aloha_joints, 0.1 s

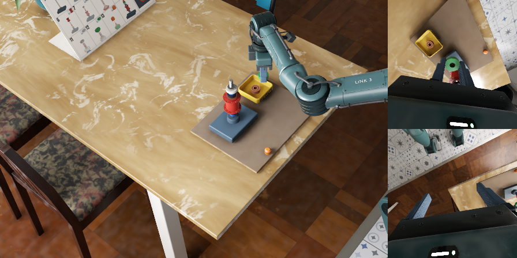R joints 95 7 -77 113 100 -100 108, 286 40 364, 0 0 -100, 0 100 0, 110. L joints 66 51 -65 74 74 -92 72, 537 374 201, 1 0 -100, -79 62 -1, 30. Torso joints 466. Camera -449 1240 1573, 54 -32 -78, -60 -79 -9
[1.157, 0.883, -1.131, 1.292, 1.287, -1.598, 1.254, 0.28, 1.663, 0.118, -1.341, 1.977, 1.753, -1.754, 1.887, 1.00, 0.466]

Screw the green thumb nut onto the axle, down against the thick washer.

[1.242, 0.888, -1.104, 1.245, 1.305, -1.699, 1.425, 0.00, 1.663, 0.118, -1.342, 1.977, 1.752, -1.753, 1.887, 1.00, 0.466]
